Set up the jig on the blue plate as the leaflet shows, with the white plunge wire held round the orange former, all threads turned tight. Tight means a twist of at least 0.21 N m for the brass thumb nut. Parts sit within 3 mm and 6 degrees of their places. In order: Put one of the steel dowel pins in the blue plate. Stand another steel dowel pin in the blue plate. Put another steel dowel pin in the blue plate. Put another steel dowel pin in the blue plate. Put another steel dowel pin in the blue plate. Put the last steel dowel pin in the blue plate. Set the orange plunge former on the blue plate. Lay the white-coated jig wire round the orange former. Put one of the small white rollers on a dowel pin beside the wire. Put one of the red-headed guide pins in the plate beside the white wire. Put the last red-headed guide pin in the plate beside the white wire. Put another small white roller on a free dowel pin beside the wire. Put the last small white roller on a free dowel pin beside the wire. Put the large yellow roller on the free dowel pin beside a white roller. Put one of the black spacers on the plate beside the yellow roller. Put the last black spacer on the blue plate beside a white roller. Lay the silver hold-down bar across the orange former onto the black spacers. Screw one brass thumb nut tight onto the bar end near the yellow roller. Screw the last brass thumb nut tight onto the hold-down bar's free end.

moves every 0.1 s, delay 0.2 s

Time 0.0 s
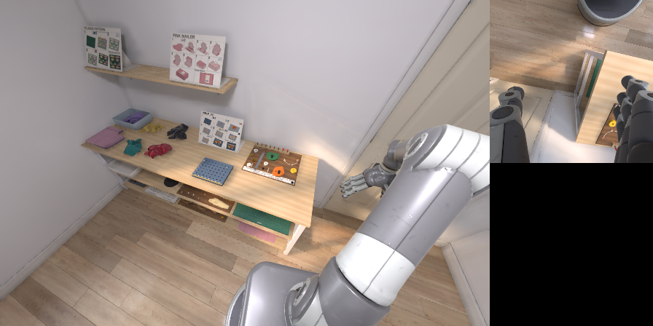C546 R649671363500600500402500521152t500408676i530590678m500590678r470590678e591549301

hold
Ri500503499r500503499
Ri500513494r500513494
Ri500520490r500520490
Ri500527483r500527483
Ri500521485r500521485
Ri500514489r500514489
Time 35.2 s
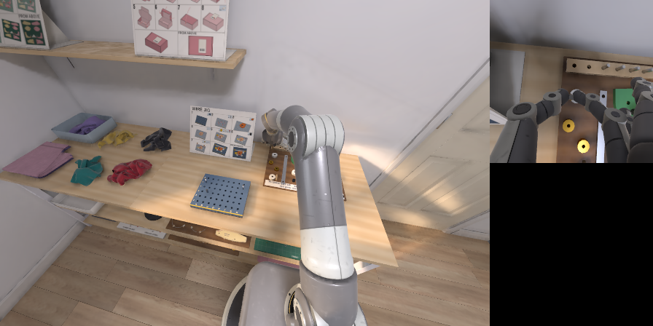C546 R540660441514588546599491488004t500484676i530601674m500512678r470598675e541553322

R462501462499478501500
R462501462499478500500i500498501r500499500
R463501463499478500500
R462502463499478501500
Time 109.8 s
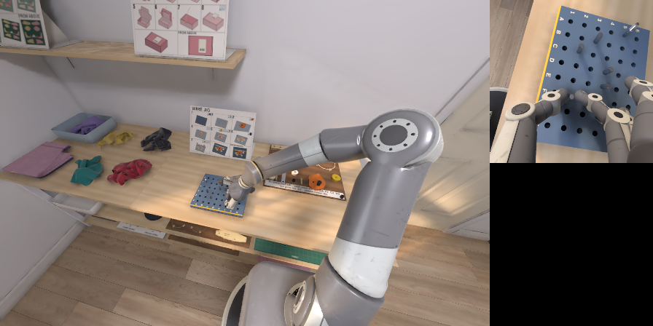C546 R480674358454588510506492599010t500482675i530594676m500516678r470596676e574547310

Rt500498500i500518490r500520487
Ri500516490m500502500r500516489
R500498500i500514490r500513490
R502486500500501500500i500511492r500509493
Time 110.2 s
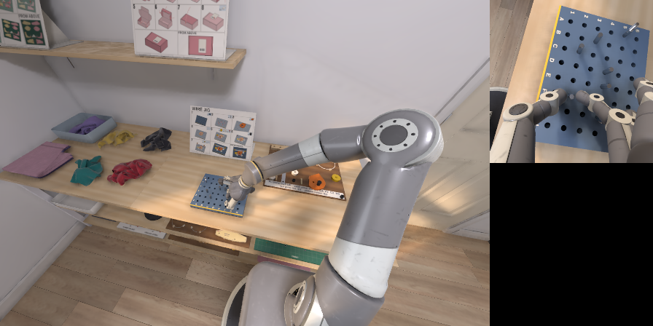C546 R480674358454588510506492599015t500480676i530611668m500518678r470613666e574547310

R507475501500502500500t500495500i500507494m500505500r500506495
R520475503500505499500t500493500m500507500
R533481507499509498500i500502498
R542489509499511497500i500503497r500501499
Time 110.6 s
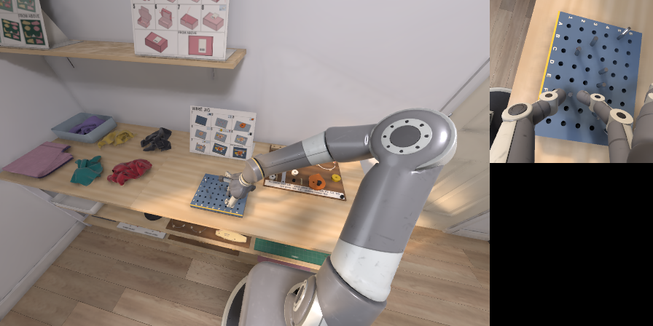C546 R483667358454588512509491599021t500477676i530623659m500521678r470623658e577543303

R547495510499512497500e511491477
R549499510498513496500e510493479
R550499511498513496500e506493481
R549499511498513496500i500504496e504493482
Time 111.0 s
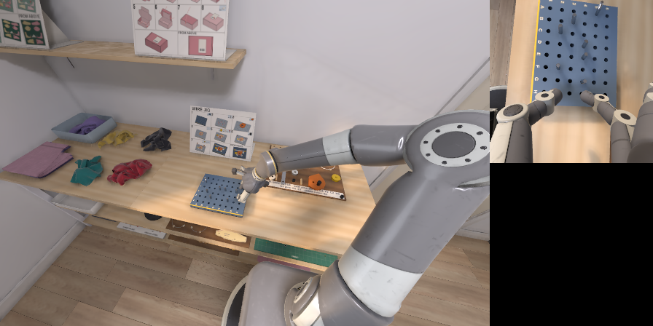C546 R502663362461590518526492596030t500472676i530622659m500526678r470624657e582538292

R550500511498513496500
R550500511498513496500
R549499510498513497500
R549499510498514497500
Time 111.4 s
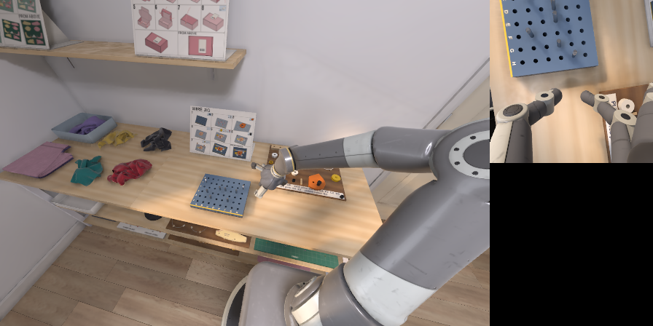C546 R527663368471593522547493588030t500472676i530622659m500526678r470624657e583536284

R550500511497514496500
R550500511497513496500
R550499511497513497500
R550499511497513497500e506503500
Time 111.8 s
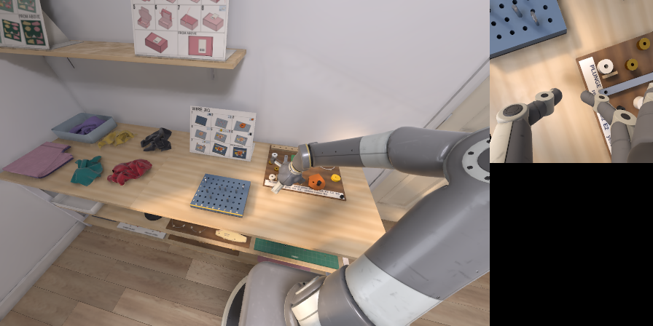C546 R547663372479595524562494579030t500472676i530622659m500526678r470624657e584535282

R549499512497514497500e506504502
R550500512497514497500e505504504
R549499511497513497500e506505506
R549499511497513497500
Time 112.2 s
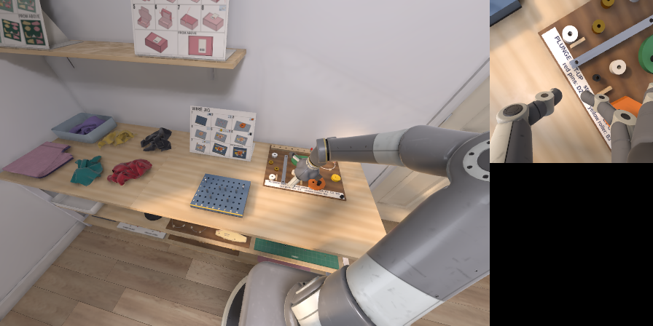C546 R572662377488597523578495562030t500472676i530622659m500526678r470624657e587537282

R549500511497513498500
R546504511497512498500
R541508510497511498500
R528515506498508498500
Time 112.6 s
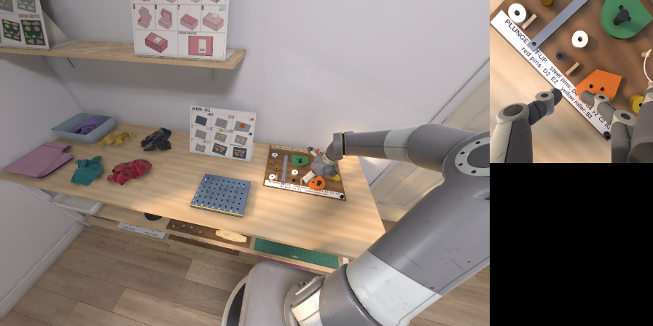C546 R594663382494598519589496546030t500472676i530622659m500526678r470625657e591541286

R516520503499504499500
R506514501500502499500
hold
hold
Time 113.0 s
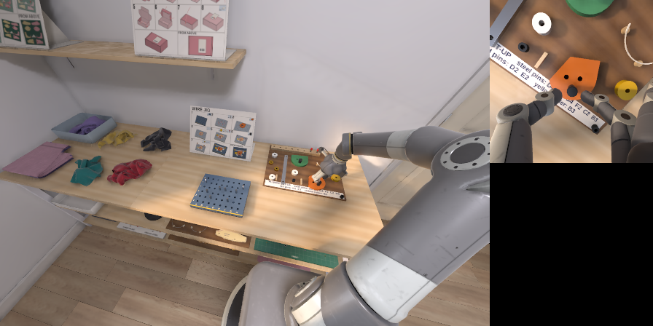C546 R602669384496598517592497539030t500472676i530622659m500526678r470625657e595545291

hold
hold
R500504500
R500508500500499500500
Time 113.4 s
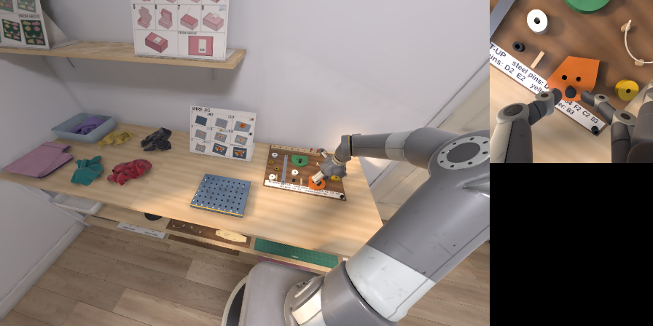C546 R602670384497598518592496538030t500472676i530622659m500526678r470625657e594545291

R500511501
R500510501
R500507500
R500504499e505503500
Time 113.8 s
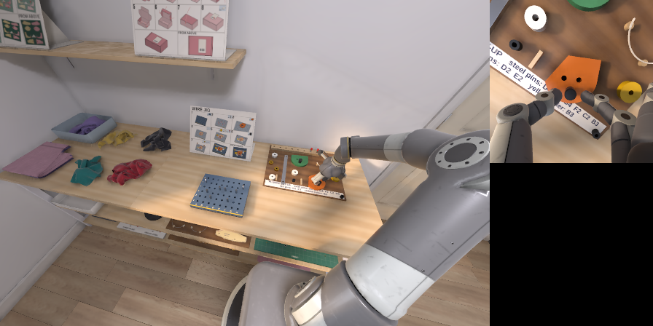C546 R602673384497598517592496539030t500472676i530622659m500526678r470625657e595547293

Re504502499
hold
hold
R500500500t500504500i500502498m500496500
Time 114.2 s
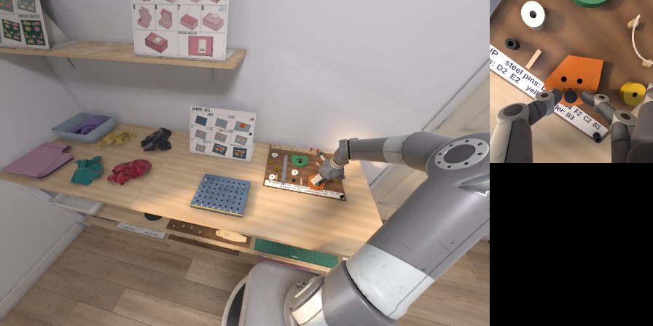C546 R603675384497598518592496539030t500472676i530622659m500526678r470625657e596548293

hold
Rt500504500m500496500
Rt500504500i500503497m500496500
Rt500504500m500496500
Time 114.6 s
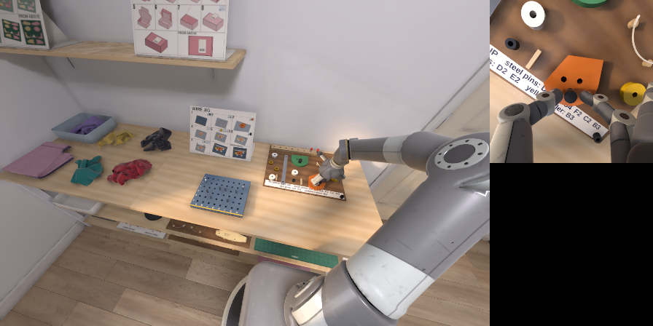C546 R603675384497598518592496539024t500475676i530621660m500523678r470625657e597548293

Rt500504500m500496500
Rt500500501m500499500
Rt500510496i500502498m500484493r500497503
Rt500521490i500499501m500468484r500493506
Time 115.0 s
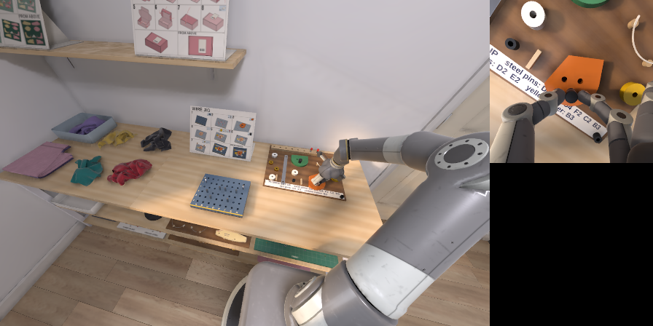C546 R603675384497598518592496539019t500478676i530620661m500520678r470625657e597548293

Rt500529485i500495504m500459476r500493506
Ri500493505r500492506
Rt500527487i500493505m500459477r500492506
R496493500500501500500i500492505r500492506
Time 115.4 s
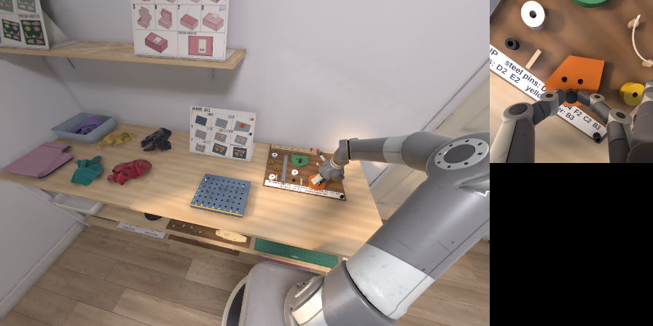C546 R603675384497598518592496539014t500480675i530613666m500518677r470616664e597548293

R490481499i500492505r500492505
R477476497500502500500i500492505r500492505
R463482495500504500500i500492504r500492505
R452489495500506500500i500494503r500492505
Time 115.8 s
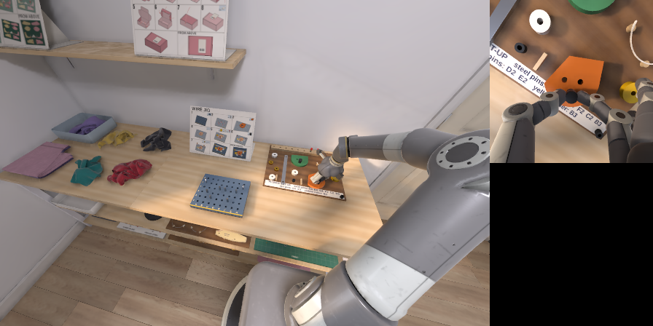C546 R595668383498598518593496536014t500480675i530604672m500518677r470606671e592543291

R449492495500506500500i500495502r500493504
R448494494500506501500i500495502r500496502e474488499
R448495494500506501500e475490500
R447495493500506500500e474491501
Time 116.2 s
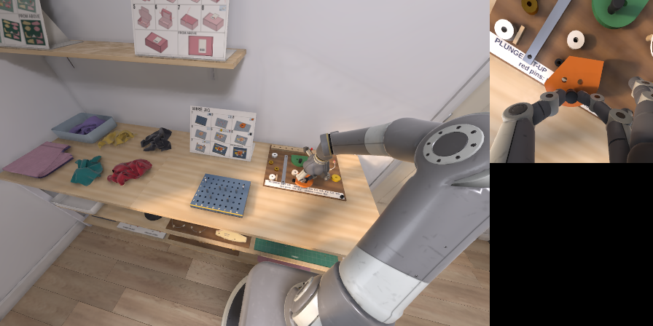C546 R576665381499598518596496528014t500480675i530598675m500518677r470599675e579537290

R446494494500506500500i500498501r500498500
R447495494500506500500
R448495494500506501500r500497501
R447495494500506501500
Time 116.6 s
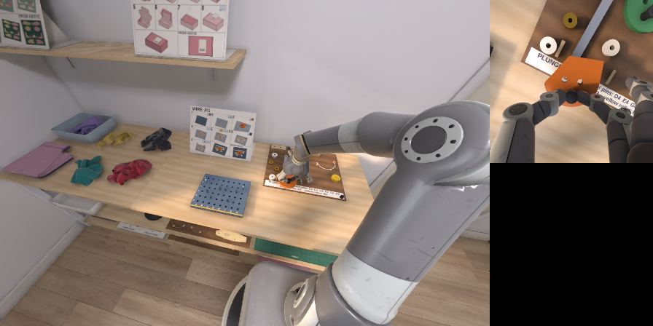C546 R552663378501598518598495519014t500480675i530595676m500518677r470596675e567533290

R448495494499506500500
R447495494500505500500
R447495494500505500500e482500505
R448494493500506501500e483502507
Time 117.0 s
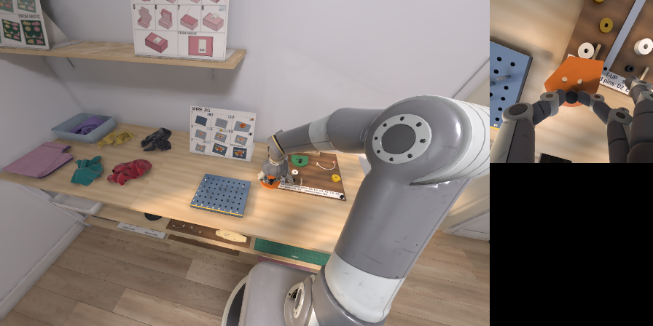C546 R528661375503598518599496510014t500480675i530595676m500518677r470595676e556531291

R448495494500506501500e481503507
R447495494500506500500e480504509
R447494494500506500500e480505510
R448494494500506501500e479505511
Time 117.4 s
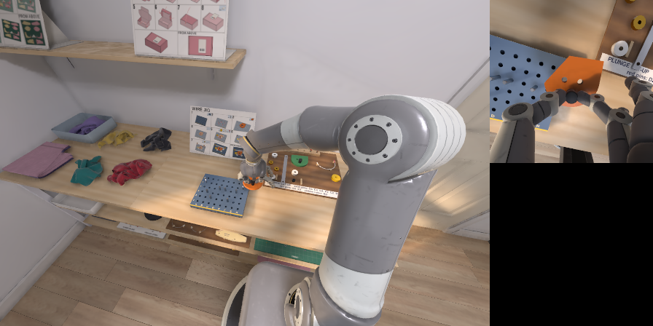C546 R505658373504598517600496500014t500480675i530595676m500518677r470595676e548532295

R448495494500506501500e478507512
R450498495501505500500e477509513
R453503495501505500500
R463509495500504501500
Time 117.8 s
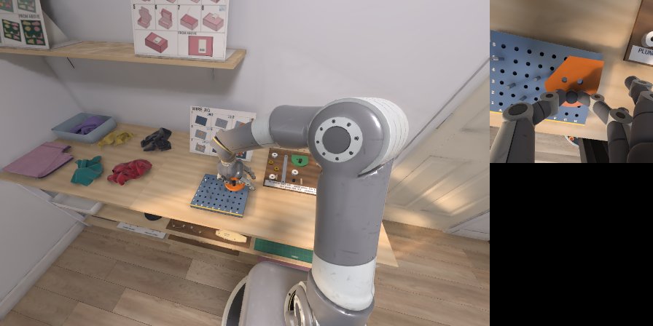C546 R482657370506598517599496491014t500480675i530595676m500518677r470595676e538536300

R476518497500502501500
R489518499
hold
R500500499
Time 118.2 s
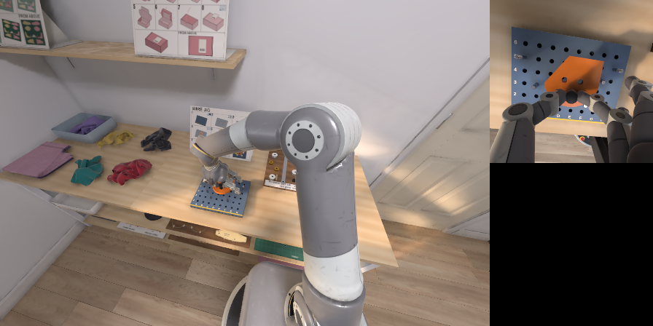C546 R470663369506598516599496487014t500480675i530595676m500518677r470595676e531540306

R501499499500501500500
hold
hold
R500501500502499499500
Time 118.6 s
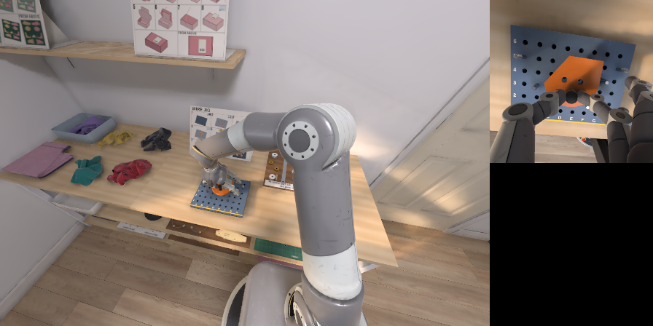C546 R470663369506598516599496486014t500480675i530595676m500518677r470595676e530540306

R499504501503498498500
R499504500502498498500
R500504500
R501505500
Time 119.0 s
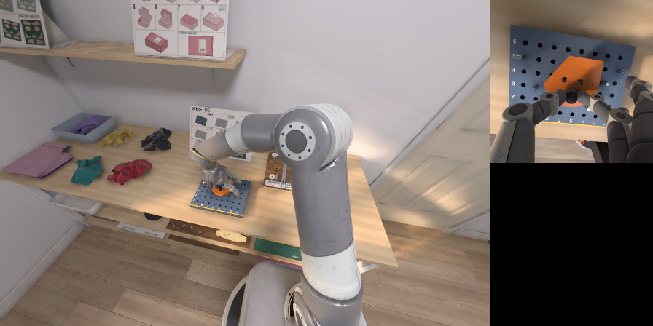C546 R470665369508598519599494488014t500480675i530595676m500518677r470595676e529541306

R500507500
R500508500
R500508500
R500508500
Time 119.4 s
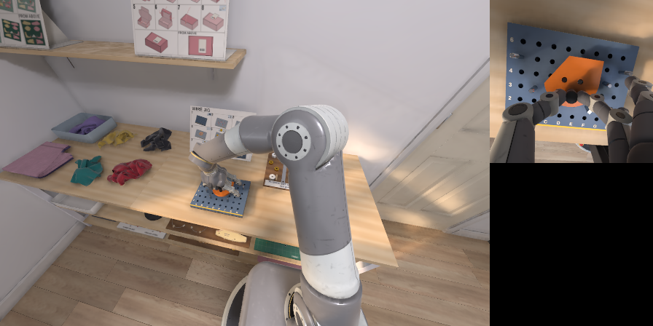C546 R470668369508598519599494488014t500480675i530595676m500518677r470595676e528542308

R500508500
hold
R500501499
hold
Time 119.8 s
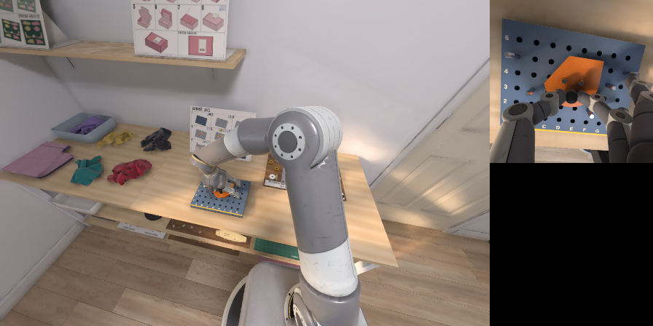C546 R470671369508598519599494488014t500480675i530595676m500518677r470595676e527543309

hold
R501500500t500521491m500468484
Rt500507497m500488496
Rt500499500m500501500
R500500500t500498500m500502500
Rt500497500m500503500
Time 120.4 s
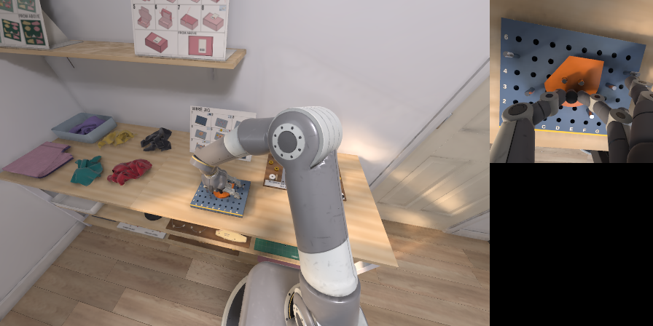C546 R470671369508598519599494488017t500479675i530595676m500519677r470595676e527543309

hold
hold
Ri500505497m500501500r500505497
Rt500498500i500516491m500502500r500516491
Rt500498501i500517491r500520488
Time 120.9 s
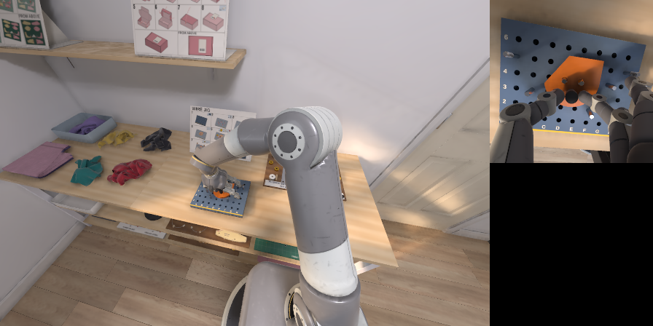C546 R470671369508598519599494488022t500476675i530596676m500522677r470596676e527543309

R500498500t500498501i500521487m500502501r500517489
R500488500i500515489r500512492
R500478500t500499500i500510492r500508494
R500483500r500507495
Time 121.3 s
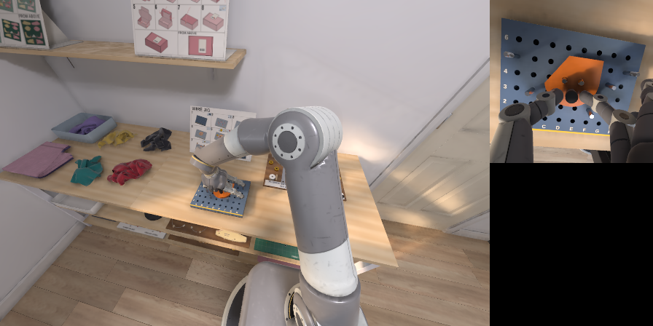C546 R470668369508598519599494488027t500474676i530620661m500524678r470619662e527542308

Ri500505496r500505496
hold
hold
Rt500499500m500501500r500502498
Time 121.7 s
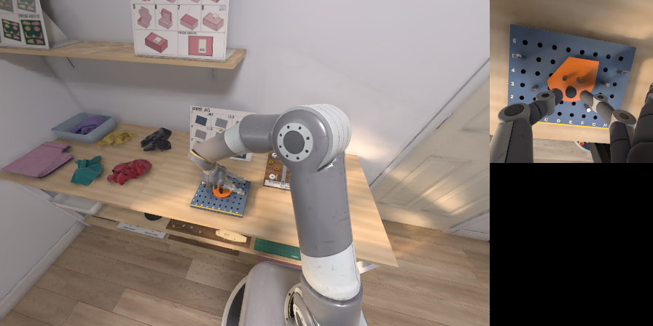C546 R470665369508598519599494488028t500474676i530624658m500524678r470623658e528541306

Rt500490504m500510503
Rt500469507m500531506
Rt500448504m500547503
Rt500446497m500550497
Rt500461494m500537494
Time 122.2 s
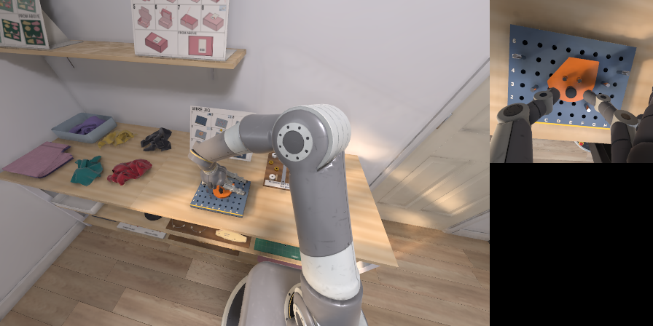C546 R470665369508598519599494488065t500456681i530625657m500545684r470622659e528541306

Rt500479494
Rt500490496
hold
R502498500t500502499m500497500e504500501
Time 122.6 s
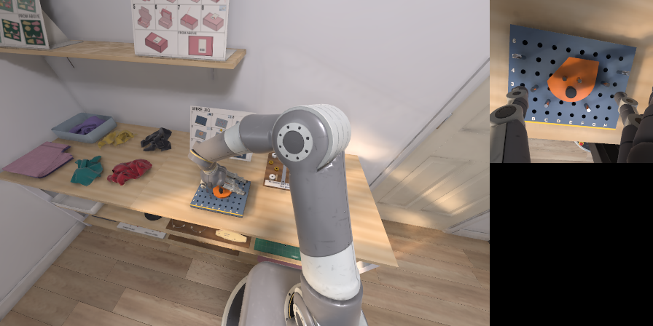C546 R470665369508598519599494488152t500410678i530625657m500589679r470622659e528541306

R510491503t500504499m500496499
R520485507500501500500m500496499
R528488510t500504499m500496499
R533495511t500504500m500495500
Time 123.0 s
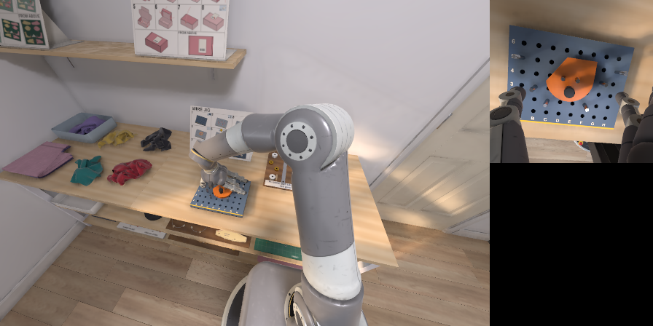C546 R474661370508598520599494488149t500413676i530625657m500585678r470622659e532539304

R536499513t500504500m500495500
R536500512501501500500t500503500m500495500
R535501512t500503500m500495500
R534501512500501500500t500503500m500495500
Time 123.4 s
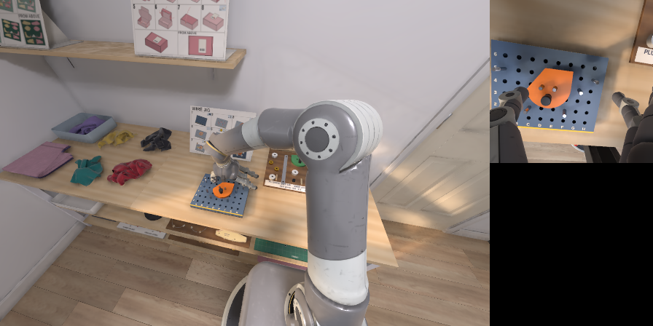C546 R488660375508598519599494487140t500417676i530625657m500580678r470622659e538536302

R535501513t500503500m500495500e517499500
R536500512500501500500t500503500m500495500e517499500
R535500512t500503500m500495500e515499499
R534501512t500504500m500495500
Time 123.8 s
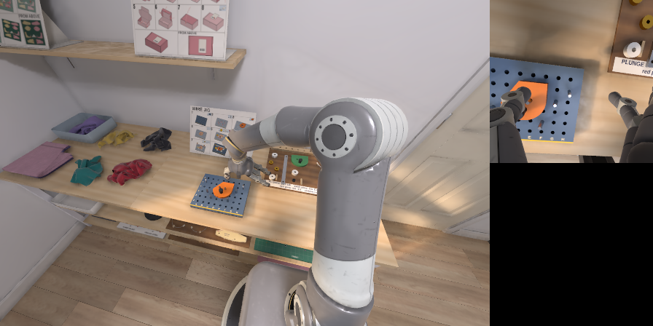C546 R505661381508598520599495486129t500421676i530625657m500573678r470622659e545536301

R534501512500501500500t500504500m500495500
R535500512t500504500m500495500
R535500512501501500500t500504499m500495500
R535501512t500504499m500495500r500502498
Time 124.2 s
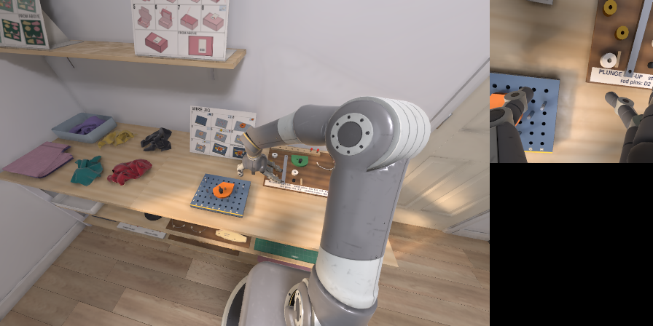C546 R518661386508598520599495485119t500425676i530625657m500567678r470622659e551536301

R535501512t500504500m500495500
R535501513t500504500m500495500
R535500513501501500500t500504500m500495500r500503497e517504503
R535500512t500505500m500495500
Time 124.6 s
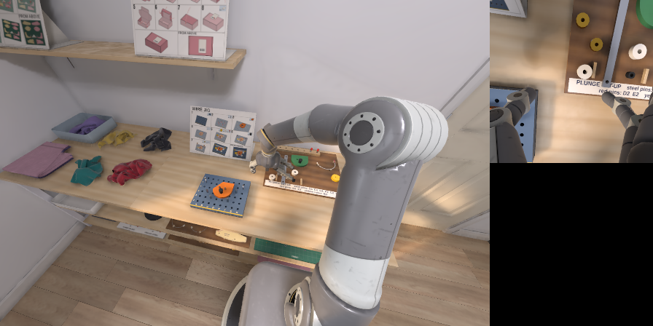C546 R534661391508598520599495484109t500429676i530625657m500561678r470622660e557537302

R535501512t500505500m500495500
R534501513500501500500t500505500m500495500
R534500512t500505500m500495500
R535500512501501500500t500505500m500495500
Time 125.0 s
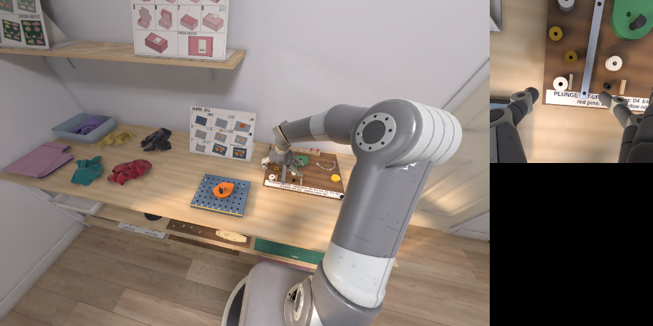C546 R551662398508598521598495483097t500435676i530625657m500555678r470621660e564539303

R535501512t500505500m500495500
R535501512t500505500m500495500
R535501512500501500500t500505500m500495498
R535500512t500504500m500495496e518510504
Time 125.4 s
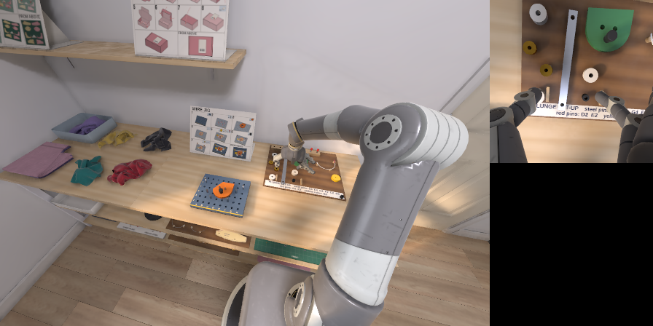C546 R567662403508597521598496482086t500440676i530625657m500549678r470621660e570542305

R534500512501501500500t500504500m500494492
R535500512t500505500m500495492
R535501512t500505500m500495492
R535501513t500505500m500496492
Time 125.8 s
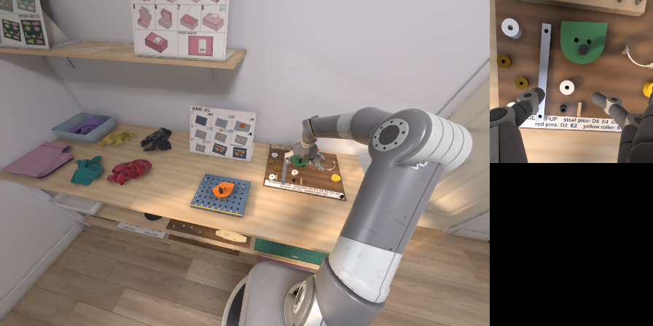C546 R582662409508597521598496481073t500445676i530625657m500541670r470621660e578547307

R535501512501501500500t500505500m500495493
R534500512t500505498m500495495
R534500512t500505496m500495497
R535501512500501500500t500505494m500496499e518517506
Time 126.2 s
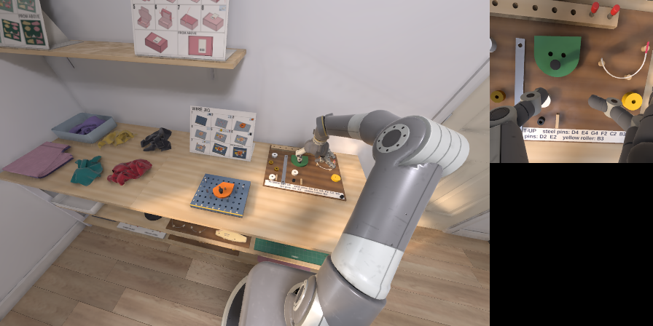C546 R598662414508597522598496480061t500451675i530625657m500534661r470621660e584552310

R535501513t500504493m500495499
R535501513501501500500t500505492m500495500
R534501512t500506490m500495500
R534500512501501500500t500505491m500495500
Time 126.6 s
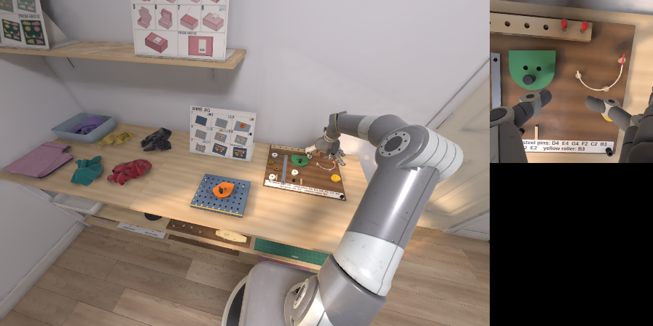C546 R612663419508597522598497479049t500457669i530625657m500530660r470621660e591560314

R535500512t500504494m500495500
R535501512t500503497m500495500
R535502512501501500500t500503499m500495500
R533505512t500503500m500495500
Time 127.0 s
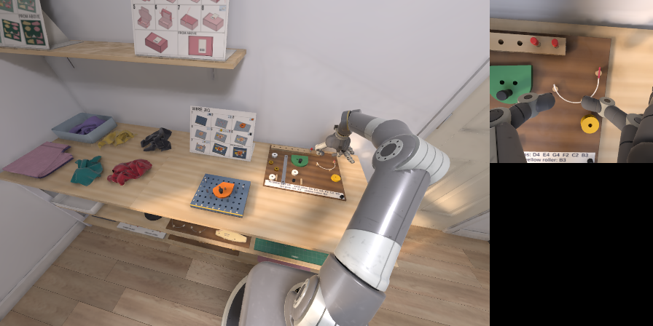C546 R629663425508597522598497478036t500464658i530625657m500523660r470621660e596570318

R528511511m500495500
R521516508t500507500m500495500
R511514504t500507500m500495500
R504509501t500507500m500495500
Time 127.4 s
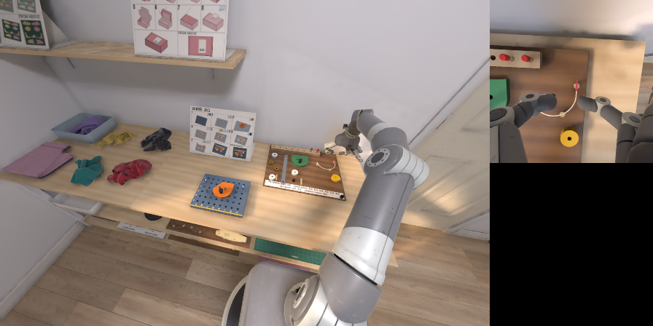C546 R640667429507597523597498478028t500467658i530625657m500518660r470621660e599583324

R500506501t500506500m500497500
R499508500t500505500
R499508500t500505500
R500507500t500506500
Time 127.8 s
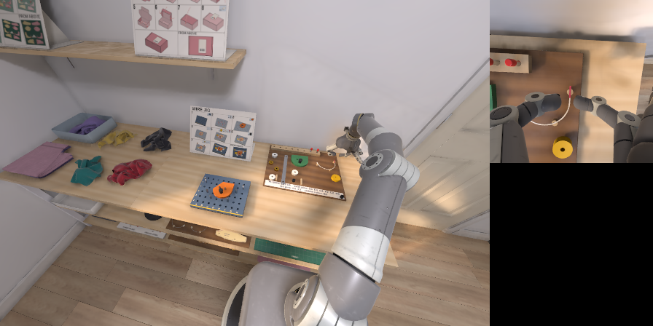C546 R642672430508597523597498478015t500475658i530625657m500513660r470621660e600585324

R500507500t500506500
R500507500t500506499
R500507500t500505499
R500507500t500501499i500499501m500498499
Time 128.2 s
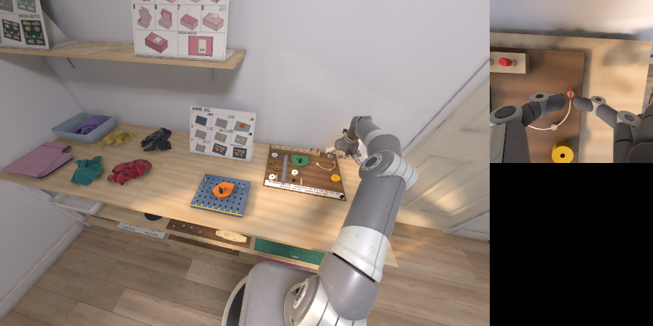C546 R642675430508597523597498478009t500480658i530625657m500513660r470621660e600586325

R500507500t500504498i500496503m500492496r500501499
R500507500t500501499i500499500m500498499r500503497
Rt500504498i500497503m500494497r500501499
Rt500501501i500503498m500504502r500505496
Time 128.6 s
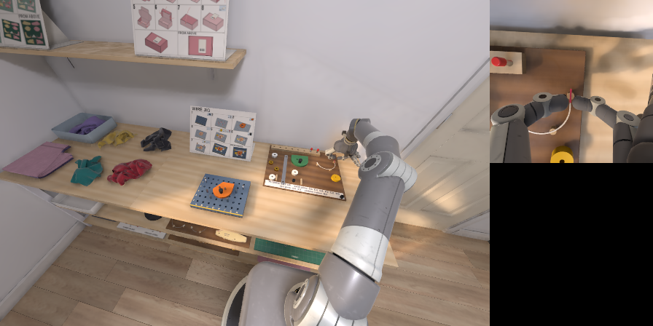C546 R642678430508597523597498477000t500484657i530622659m500508658r470620661e601588325

R500500500
hold
hold
Rm500501501
